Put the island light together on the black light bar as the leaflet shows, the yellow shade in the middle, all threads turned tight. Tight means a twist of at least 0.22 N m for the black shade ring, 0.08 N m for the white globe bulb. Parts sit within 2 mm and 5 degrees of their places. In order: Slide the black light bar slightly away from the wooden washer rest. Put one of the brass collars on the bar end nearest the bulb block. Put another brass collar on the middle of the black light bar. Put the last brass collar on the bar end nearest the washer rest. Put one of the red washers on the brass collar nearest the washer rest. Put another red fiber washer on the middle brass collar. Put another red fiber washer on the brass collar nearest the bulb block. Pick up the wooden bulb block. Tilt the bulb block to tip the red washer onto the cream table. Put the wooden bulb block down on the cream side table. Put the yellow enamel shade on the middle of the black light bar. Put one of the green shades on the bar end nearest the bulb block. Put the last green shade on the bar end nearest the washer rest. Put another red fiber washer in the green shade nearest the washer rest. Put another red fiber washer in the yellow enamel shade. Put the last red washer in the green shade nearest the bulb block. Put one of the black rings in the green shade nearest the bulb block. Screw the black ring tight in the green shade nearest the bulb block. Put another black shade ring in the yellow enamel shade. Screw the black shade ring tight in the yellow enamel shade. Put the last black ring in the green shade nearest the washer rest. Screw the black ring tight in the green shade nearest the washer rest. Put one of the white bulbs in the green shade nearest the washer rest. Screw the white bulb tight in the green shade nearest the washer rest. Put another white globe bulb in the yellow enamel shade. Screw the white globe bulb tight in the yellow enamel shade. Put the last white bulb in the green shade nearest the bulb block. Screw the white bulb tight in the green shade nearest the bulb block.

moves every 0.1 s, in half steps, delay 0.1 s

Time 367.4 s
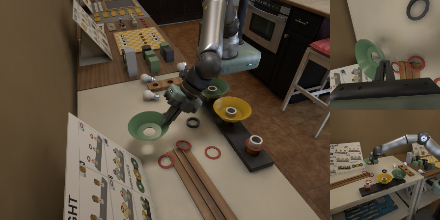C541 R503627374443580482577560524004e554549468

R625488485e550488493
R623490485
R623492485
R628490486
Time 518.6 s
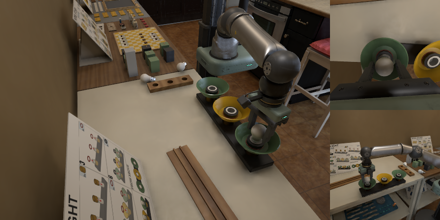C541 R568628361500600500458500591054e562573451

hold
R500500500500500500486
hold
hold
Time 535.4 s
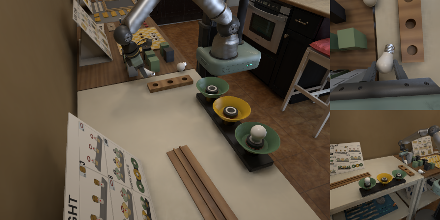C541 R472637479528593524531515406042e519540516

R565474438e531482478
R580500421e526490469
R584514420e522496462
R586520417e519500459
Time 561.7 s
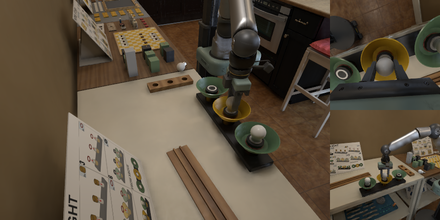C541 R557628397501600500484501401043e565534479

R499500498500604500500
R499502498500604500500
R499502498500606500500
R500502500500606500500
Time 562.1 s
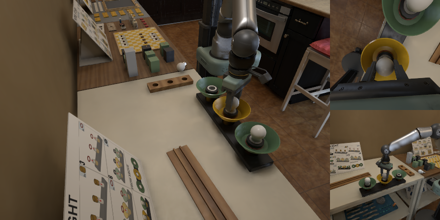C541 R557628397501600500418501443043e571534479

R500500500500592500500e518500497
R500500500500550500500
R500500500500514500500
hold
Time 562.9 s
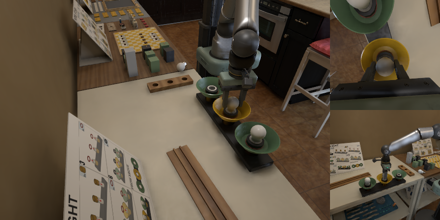C541 R557629397500600499400500494054e573534478

hold
R500500500500486500500
R500500500500442500500
R498500501500402500500
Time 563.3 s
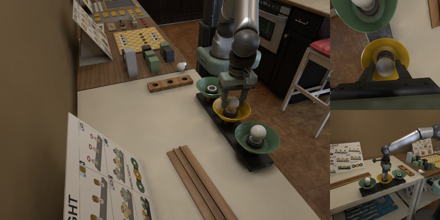C541 R557629397500600499404500473054e572534479

R500500500500390500500
R502500499500388500500e470504503
R502500499500388500500
R498500501500388500500
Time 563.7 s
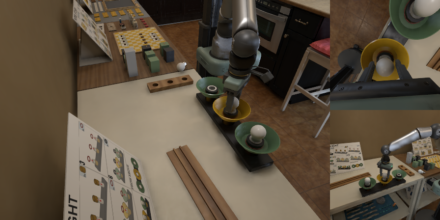C541 R557629397501600500458500409054e566534479

R501500502500388500500
R501500502500388500500e468504504
R500500500500388500500
R500502500500388500500
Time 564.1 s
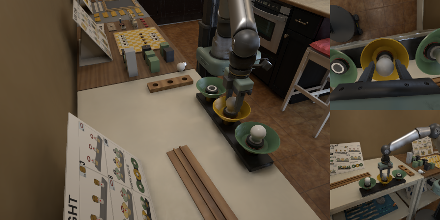C541 R557628397500600500542500409054e560535480

R502502499500388500500
R500500500500388500500
R498498501500388500500e466510504
R499500502500388500500
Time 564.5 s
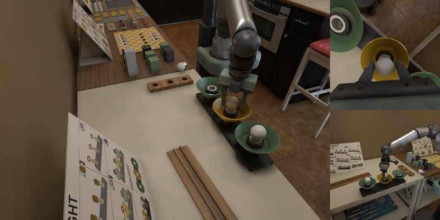C541 R557628397500600500597500474054e553537481

R498502501500388500500
R502500499500388500500
R500500500500388500500e465514502
R498500501500388500500
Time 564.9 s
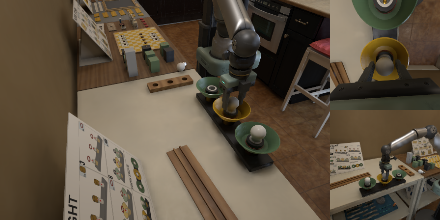C541 R557629397500600500582500557054e546539482

R498500501500388500500
R502500499500388500500
R500500500500388500500e465522500
R499500498500402500500
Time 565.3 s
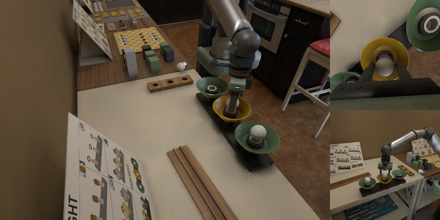C541 R557628397500600500509500600054e539543482

R498500501500446500500
R500500500498484501500
hold
hold
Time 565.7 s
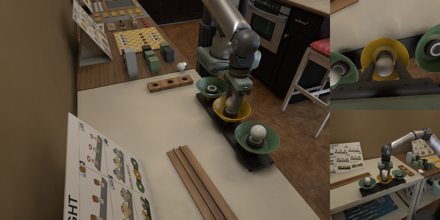C541 R556629397500600499484501599054e537545482

R500500500502502499486
hold
R502502499500500500500
hold
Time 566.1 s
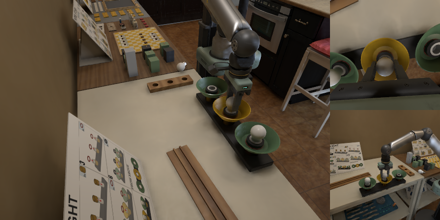C541 R556628397500600500485500599044e537545482

R500502500500514500500
R500502500500558500495
R502502501500596500500e525484501
R502502501500610500500
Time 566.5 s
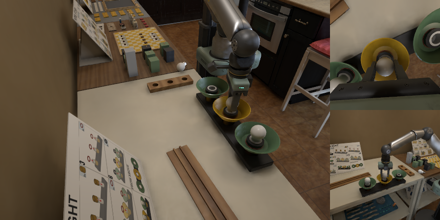C541 R556628397500600500526500597043e540543482

R502502499500612500500
R502502499500612500500
R502502499500612500500e529486498
R502502499500612500500
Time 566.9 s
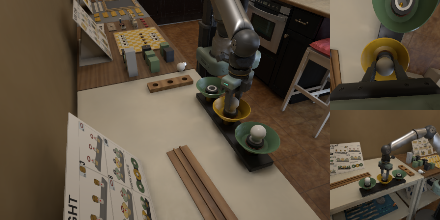C541 R556629397500600500590500543043e548539481

R502502499500612500500
R502502499500612500500
R502502499500612500500
R501502498500612500500e524496497
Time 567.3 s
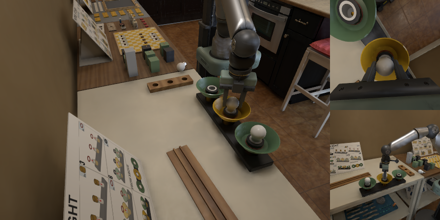C541 R557629397500600500591500459043e555536481

R501502498500612500500
R501502498500612500500
R501502498500612500500
R499502498500612500500
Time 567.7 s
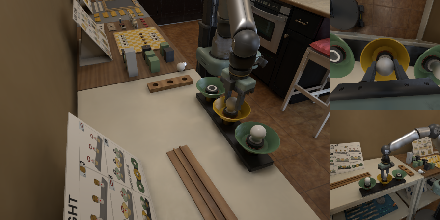C541 R557629397500600500527500404043e561535480

R499502498500610500500
R499502498500610500500e520496496
R499502498500602500500
R499502498500572500500
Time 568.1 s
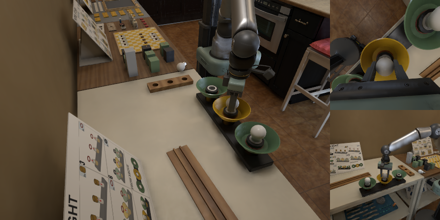C541 R557629397500600500447500415043e567534479

R500502500500544500500
R500502500500534500500
R500502500500532500500
R500502500500532500500
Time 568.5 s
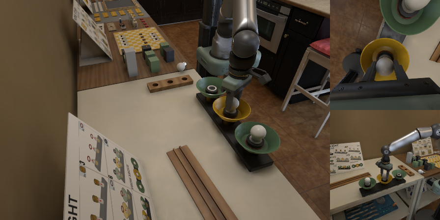C541 R557629397500600500425500434044e569534479

R498502501500532500500
R500502500500524500500
R500502500500518500500
R498502501500516500500
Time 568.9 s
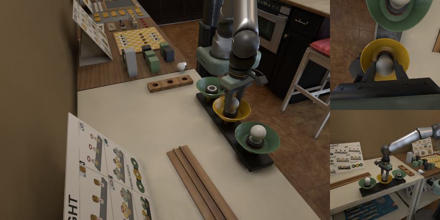C541 R557629397500600500415500447044e571534479

R498502501500514500500
R500502500500514500500
R499502498500514500500
R499502498500514500500
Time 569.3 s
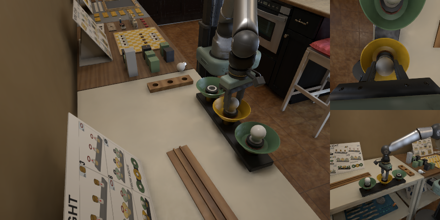C541 R557629397500600500411500455044e571534478

R500502500500514500500
R500500500500514500500
R500500500500514500500
R500500500500514500500
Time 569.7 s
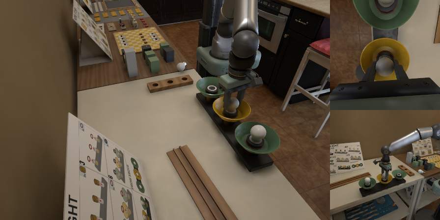C541 R557629397500600500407500463043e572534478

R500500500500516500500
R500502500500524500500
R500502500500528500500
R500500500500520500500
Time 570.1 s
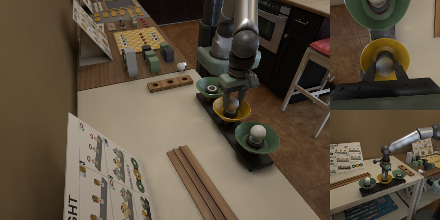C541 R557629397500600500403500476044e573534478

hold
hold
R500500500500502500511
hold
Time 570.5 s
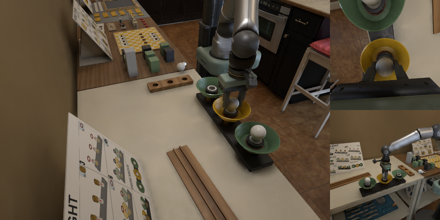C541 R557629397500600499402500478046e573534478

hold
hold
R500494500
R500472500
R497448505502496499500e493486519
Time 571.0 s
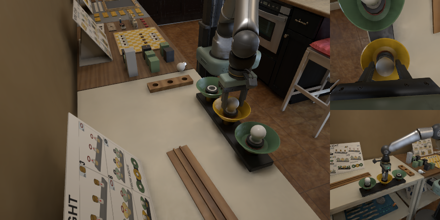C541 R557628397500600500402500479054e573533479

R491432524506482498500e486480529
R480436550509464495500
R469470583514448490500
R459506607517438487500
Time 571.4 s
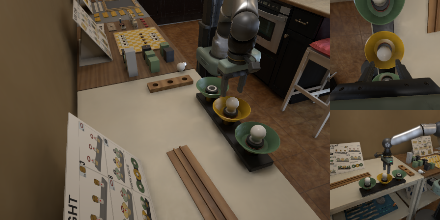C541 R554615405503600504408504460054e570528488

R455520614516432483500
R457520618514430479500
R456520616516428476500
R456520616515424473500
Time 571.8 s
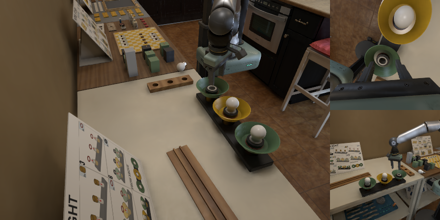C541 R544619430510598519442522421054e564523498

R457520613513426469500
R457518613512426465500
R457518613510426464500e469498528
R455518614509430460500
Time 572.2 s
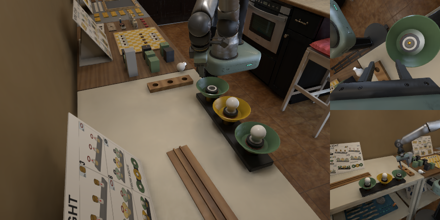C541 R534623456518592536501536407054e558522504

R456518616508432458500
R455518614506434456500
R455518614503438455500
R457522612502442453500
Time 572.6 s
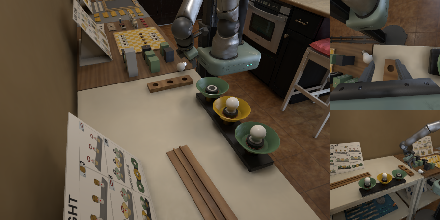C541 R525627482524583550558529424054e552522509

R460532602502446453500
R467542583502454460500e446522500
R481546548501468470500
R493540519500480481500
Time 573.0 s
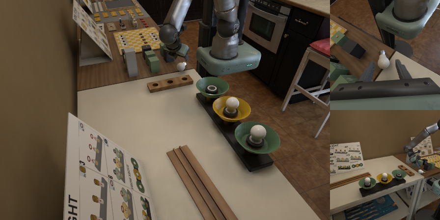C541 R517634502529574561587505452054e542526510

R499524502
hold
R500500500
R500500500500500500500
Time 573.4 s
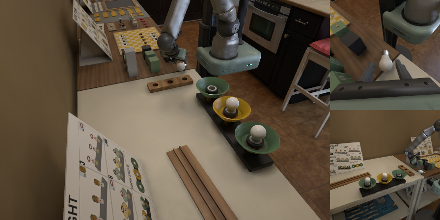C541 R516639503530572563590500457054e539527508

R501504502
R504520505
R505536511
R507544515
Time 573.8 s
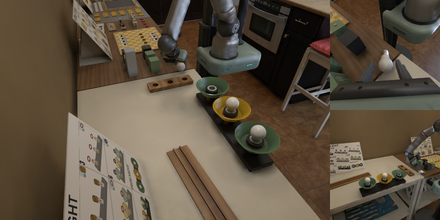C541 R517643504530572563590500457054e538529507

R507542515
R505532511
R504520507
R503510503
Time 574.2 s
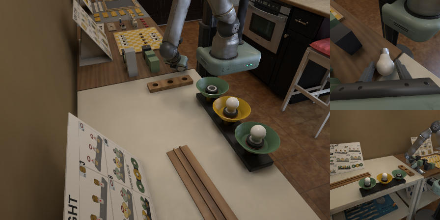C541 R518650507530572563590500457054e534532505

hold
hold
R500500500500500500485
hold
hold
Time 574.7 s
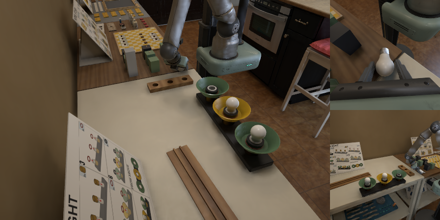C541 R519651507530572563590500457043e534532505

R500500500500500500493
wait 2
R501474496496500499500
R503448489490496495500
R515434466475490487500
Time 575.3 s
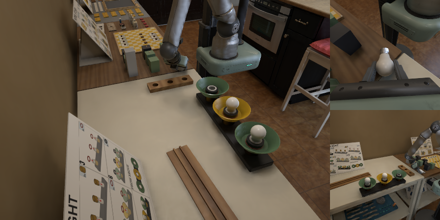C541 R519647506530573561591498458043e538528508

R525430438458484477500
R536438412447478477500
R542452391441474478500
R545460382437470479500
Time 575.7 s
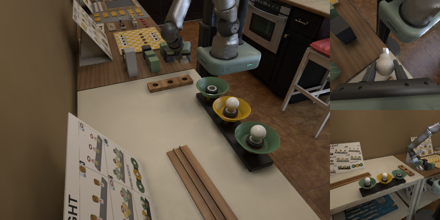C541 R525633490534585539593473476043e550520517

R545460380434470483500
R544460378432468489500e529486527
R544458378432468496500
R544458378433468500500
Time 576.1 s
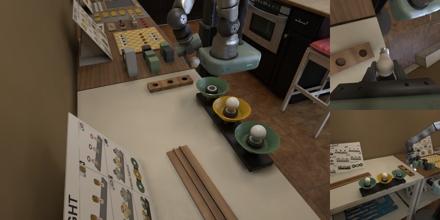C541 R535623464538592503591462517043e557517522

R543460380435470505500
R540470383435472512500
R538484392437472513500
R525510430454480512500
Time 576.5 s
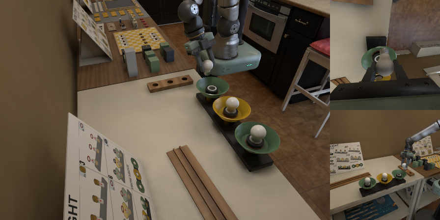C541 R544616438536587467584485552043e560516523

R509530468469488509500
R503526489485494505500
hold
hold
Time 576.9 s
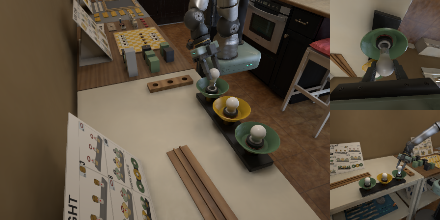C541 R546620430535582454579500561043e557517522

hold
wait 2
R500502500
R501506502
R501510504
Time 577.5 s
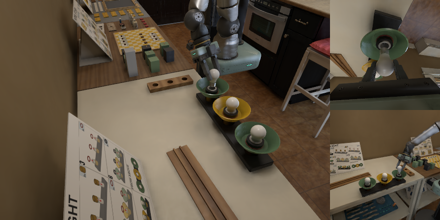C541 R547620431535582454579500561043e557517522

R499512502
R501512502
R501512502
R500510500
